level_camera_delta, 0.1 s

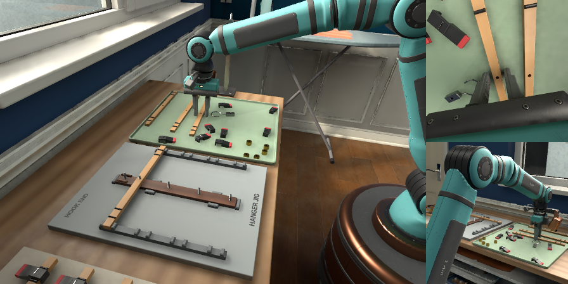R -22 449 872, 0 100 0, -99 0 17, 27. Base. Camera 467, 2 55 84, 100 -4 0

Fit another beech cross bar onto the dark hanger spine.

R500499500500500500473
